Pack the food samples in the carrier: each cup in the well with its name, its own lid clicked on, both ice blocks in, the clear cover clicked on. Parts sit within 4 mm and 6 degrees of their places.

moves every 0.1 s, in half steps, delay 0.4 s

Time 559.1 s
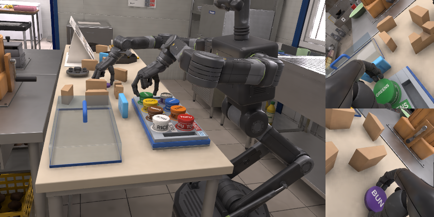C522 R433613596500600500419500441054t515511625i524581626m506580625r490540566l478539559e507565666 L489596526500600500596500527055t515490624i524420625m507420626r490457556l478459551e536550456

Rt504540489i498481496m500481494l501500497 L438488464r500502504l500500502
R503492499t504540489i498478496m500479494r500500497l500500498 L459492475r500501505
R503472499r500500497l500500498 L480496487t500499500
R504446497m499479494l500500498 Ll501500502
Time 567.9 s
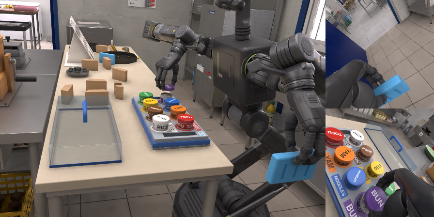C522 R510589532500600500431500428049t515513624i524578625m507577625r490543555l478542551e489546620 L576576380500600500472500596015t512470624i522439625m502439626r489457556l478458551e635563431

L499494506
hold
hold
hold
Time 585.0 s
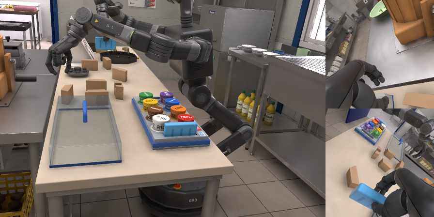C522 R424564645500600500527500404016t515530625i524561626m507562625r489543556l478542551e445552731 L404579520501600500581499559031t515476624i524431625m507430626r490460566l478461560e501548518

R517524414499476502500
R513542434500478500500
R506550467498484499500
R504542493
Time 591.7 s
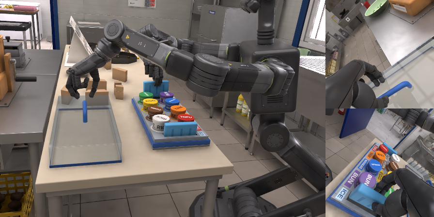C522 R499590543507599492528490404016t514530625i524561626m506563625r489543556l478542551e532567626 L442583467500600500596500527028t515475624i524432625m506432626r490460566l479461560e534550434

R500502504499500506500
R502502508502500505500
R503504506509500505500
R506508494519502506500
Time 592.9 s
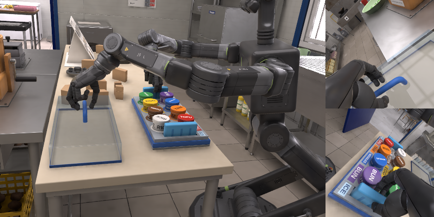C522 R498597542503600500528499404016t515530625i524561626m506562625r489543556l478542551e532567625 L442592467500600500596500527028t515475624i524432625m506432626r490460566l479461560e534554433

hold
R504500502t502518495i498491497m500493497 L504498502t500498500i500502500m500503500
Rt501506499i499497499m500497499 Lt500496500i500505500m500505500
Rt500499500i500501500m500501500 L502500501m500506500
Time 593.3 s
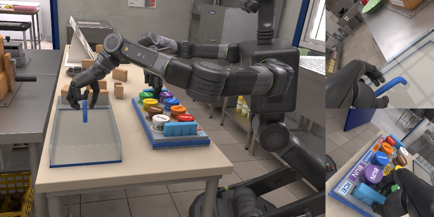C522 R499599542503600501528500404016t515530625i524561626m506562625r489543556l478542551e532567624 L442592467500600500596500527028t515475624i524432625m506432626r490460566l479461560e534554433

R501496503t500499500m500502500 Lt500496500i500505500m500506500
R502474508500506500500t500499500i500502500m500502500 Lt500497500i500505500m500506500
R506450519500514500500t500498500i500502500m500502500 Lt500497500i500505500m500506499
R515442544499524502500t500495500i500507500m500505500r500499501l500499501e521470550 Lt500497500i500505500m500506499
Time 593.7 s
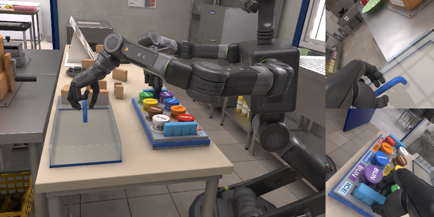C522 R499599542503600501528500404018t515529625i524562626m506562625r489543556l478542551e532568624 L442592467500600500596500527022t515473624i524435625m506435626r490460566l479461560e534554433

R522450569499534502500m500505500r500499502e539472576 Lt500496500i500505500m500501499
R526464587500538500500t500498499i500504499r500498506l501498505 Lt500501500i500502500
R526478591500538500500r500499504l501499504 Lt501491497i499504498m500505497r500500499l500499499
R525488593500540500500r501497504l501499506 Lt502482494i498508496m499510496r500500497l500500497
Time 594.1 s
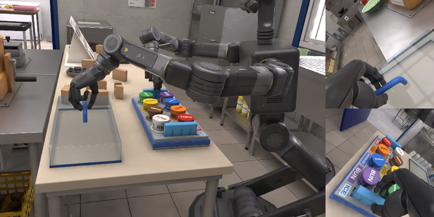C522 R499593544503600501522500402023t515527625i524565626m506565625r489543556l478542551e532565626 L442592467500600500596500527013t515469624i524441625m506441626r490460566l479461560e534554433

R525492593500540500500r500499505 L502496501t503475491i497512495m499513495l501500497
R527492592500538500500l501499504 Lr500500497l501500497
R526492594500538500500r500501503l500500502e584492571 L502492501r500500497l501499497
R526492594500538500500l500500501e588490564 L502472501m499512494
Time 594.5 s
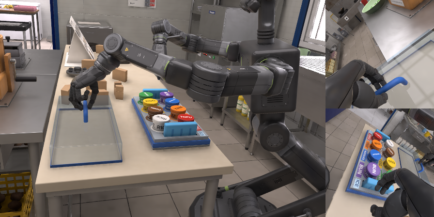C522 R504587562502600500494500400030t515524624i524570625m506570625r490541561l478540555e542562644 L442592467500600500596500527010t515468624i524442625m506442625r490460566l479461559e534554433

R527492592502538501500e590494556 L502446501r500500497l500500498
R528492590502538501500e591494547 L504414502l500500498
R527492592500540500500 L512400504t502476490r500499497l500500498
R526492594500540500500 L533404515e503454506
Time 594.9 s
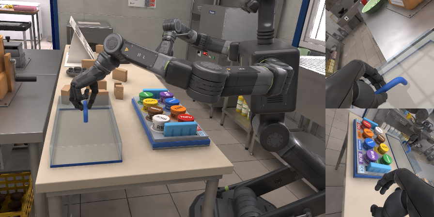C522 R509585581501600499467499406030t515524624i524570625m506570625r490540565l479539559e559561660 L442592467501600499596499527008t515467624i523443625m506443625r490460562l479460555e534554433

R526492594502538501500 L555420528i499512495m500510495r500499498l500499498e516464491
R526492591502538501500 L579446538e523476478
R525492589501538498500 L590472544e522488476
R524492590501538498500 L596488545t500477490r500499499l500499499e522492476
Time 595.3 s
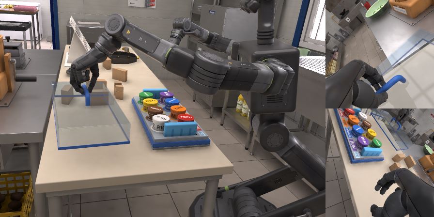C522 R514584600500600499441499419030t515524624i524570625m506570625r490540566l479539560e579560670 L444575467500600500596500527008t516467624i523442625m505444625r490459558l479460553e534548435

R525492589502538501500 L597496548e521494477
R522492573502530501500 L597494548
R517494552502522501500 L600496547
R508496527501512498500 L598496546
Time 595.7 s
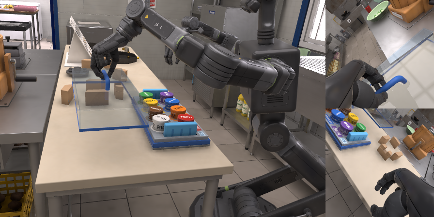C522 R519583620500600499421500438030t515524624i524570625m506570625r490540566l479539560e598559675 L460566476500600499596501527008t516467624i524443625m505444625r490459557l478459551e538542431

R504498509 L598498546
L597498548
R501498498502500501500 L597498548e504466509
L593500546e513444509
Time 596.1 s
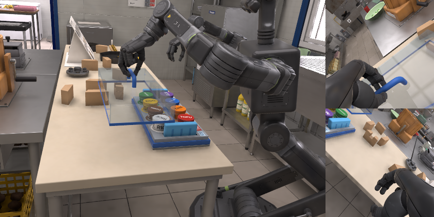C522 R523582634499600499410499456030t515524624i524570625m506570625r490540566l479539560e611558675 L480566486500600499596501527008t515467624i524443625m505444625r490458556l478458551e542541427

L584504539e513444514
L558514527
L533520515
L513516505
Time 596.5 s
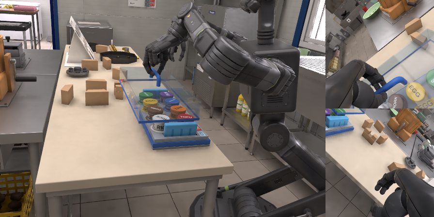C522 R523582635500600500410500456030t515524624i524570625m506570625r490540566l479539560e611558675 L500566496499600499596501527008t515467624i524443625m505443625r490458556l478458551e542538428

hold
hold
hold
hold
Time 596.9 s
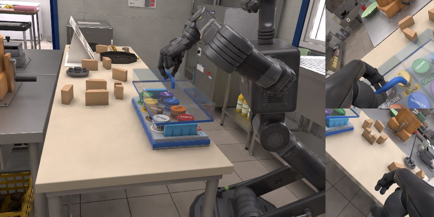C522 R523582635500600500410500456030t515524624i524570625m506570625r490540566l479539560e611558675 L510570501500600499596500527008t515467624i524443625m505443625r490458556l478458551e543531430

Lt501477491m500512494r499499499
R502496496 L502496496
R503496495
L502498496
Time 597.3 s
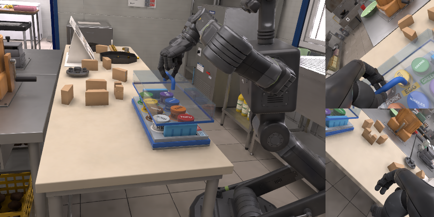C522 R523582635500600500410500456030t515524624i524570625m506570625r490540566l479539560e611558675 L510570501500600499596500527008t515467624i524443625m505443625r490458556l478458551e543531430

hold
R501498498
hold
L501496498
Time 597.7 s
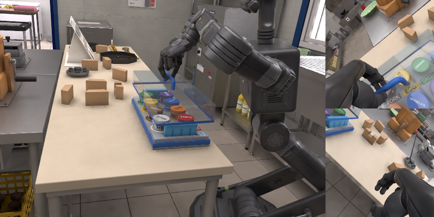C522 R523582634500600500410500456030t515524624i524570625m506570625r490540566l479539560e611558675 L510570501500600499596500527008t515467624i524443625m505444625r490457556l478458551e543532430

L495506497501500498500
L489518499498500495500
L483526498498500492500
L480530498498502492500
L483528498499502493500
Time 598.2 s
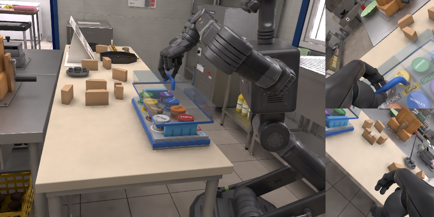C522 R523582634500600500410500456030t515524624i524570625m506570625r490540566l479539560e611558675 L510571501500600499596500527008t515467624i524443625m505444625r490457556l478458551e543532430

L488524498499500493500
L494520499
L500516500
L510510499
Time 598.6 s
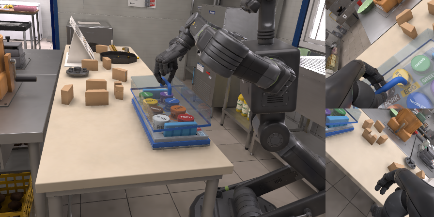C522 R523582634500600500410500456030t515524624i524570625m506570625r490540566l479539560e611558675 L507576501506600498596495527008t515467624i524443625m505444625r490457556l478458551e541535430

L515502497
L519498494
L519496494
L516498495500500504500e508492493
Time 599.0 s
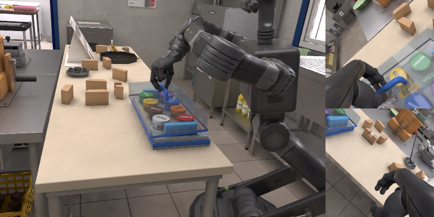C522 R523582634500600500410500456030t515524624i524570625m506570625r490540566l479539560e611558675 L505582501509600497596492526008t515467624i524443625m505444625r490457556l478458551e540538431

L514500496501502510500
L512502499501500512500
L509502500501500512500
L507502499501500507500
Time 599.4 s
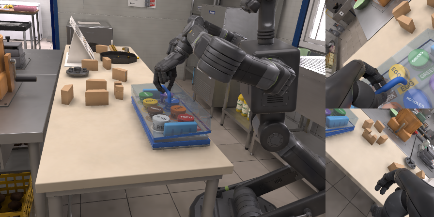C522 R523582634500600500410500456030t515524624i524570625m506570625r490540566l479539560e611558675 L508583500509600498596492527008t515467624i524443625m505443625r490457556l478458551e540538430

hold
hold
hold
L503502499t500488496i499506498m500506497
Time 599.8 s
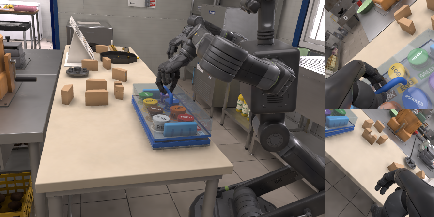C522 R523582634500600500410500456030t515524624i524570625m506570625r490540566l479539560e611558675 L510584500501600498597500526008t515467624i524443625m505444625r490457556l478458551e541537429

L503504499t501500500i500501500m500501500
L501504498t500501500i500499500m500499500
L501504498t500501500i500498500m500498500
L504510497502498501500t500501500i500497500m500498500
